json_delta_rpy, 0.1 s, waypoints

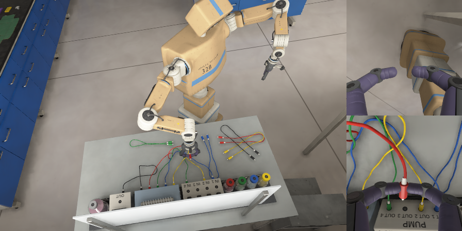R 283 -465 109, 10 -10 -99, 68 73 -1, 6, tips 0 -12 129, 0 10 129. L 337 297 171, -13 -4 -99, 24 -97 1, 21, tips 0 19 130, 0 -19 131. Base. Camera 616 -850 1312, -42 38 -83, 76 64 -9

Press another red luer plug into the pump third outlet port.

{"right": {"position": {"x": 0.0, "y": -1.5, "z": -0.8}, "rotation": {"roll": 0.6, "pitch": 0.0, "yaw": -0.3}, "grip": 0.00, "thumb": {"thumb_x": 0.0, "thumb_y": 17.8, "thumb_z": -11.8}, "index": {"index_x": 0.0, "index_y": -28.9, "index_z": -23.0}}, "left": {"position": {"x": 0.2, "y": -1.7, "z": 0.4}, "rotation": {"roll": 0.3, "pitch": 0.1, "yaw": 0.0}, "thumb": {"thumb_x": 0.0, "thumb_y": 0.1, "thumb_z": 0.1}, "index": {"index_x": 0.0, "index_y": -0.2, "index_z": 0.1}}, "base": {"forward": 0.6, "left": 3.5, "turn_left": 0.7}}
